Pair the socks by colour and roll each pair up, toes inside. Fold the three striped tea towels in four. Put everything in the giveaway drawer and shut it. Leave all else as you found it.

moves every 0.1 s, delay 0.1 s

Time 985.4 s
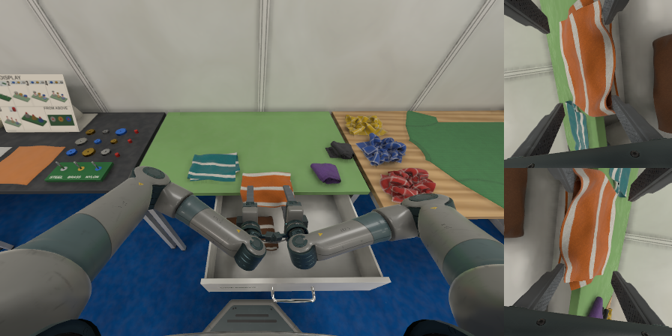C548 R536660358499541591499409541100e617609310 L500660357498540592501592460100e429605329 E500548

R500520503500500499506e495504500 L500520504500500500506
R500521505 L500521505
R499519506500500500507 L499519506500500500507
R499517507 L499517507
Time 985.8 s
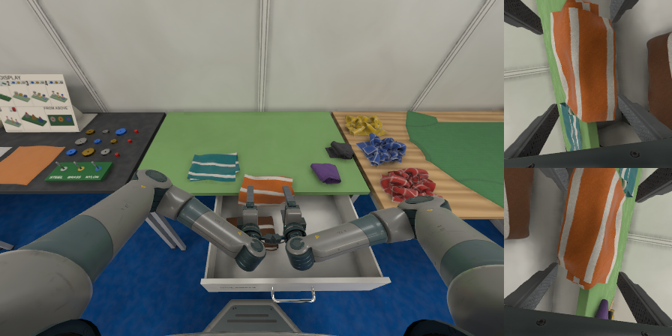C548 R536666359499541591499409541113e615611310 L500667359498540592501592460113e430607327 E500548

R500516508500500500507 L499516508500500500507
R500513509 L500514509
R500511512 L499511511
R499507516 L500507515
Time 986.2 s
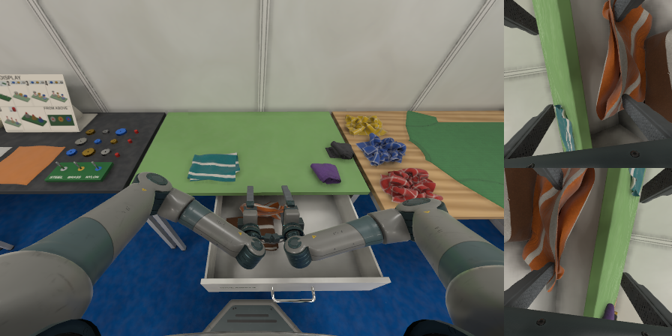C548 R536671362499541591499409541120e614612309 L500672362498540592501592460120e430609326 E500548

R499505520e496494508 L499504520
R499502524 L499503524
R499501526 L499501526e499490506
R499500525 L499500525e499489507
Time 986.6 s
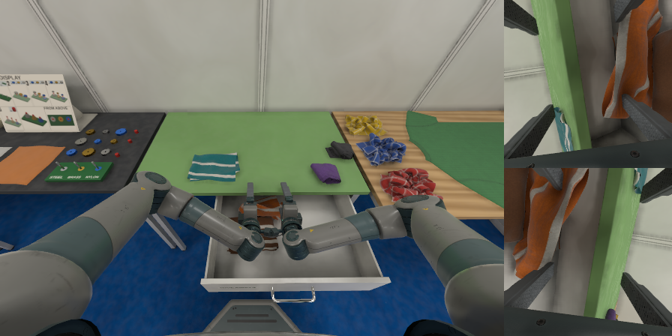C548 R536673370499541591499409541120e613610312 L500673369498540591501592460120e429607327 E500548

R499499523 L500499523
R499499520 L500499520
R499498518 L500498518
R499498516 L499498516
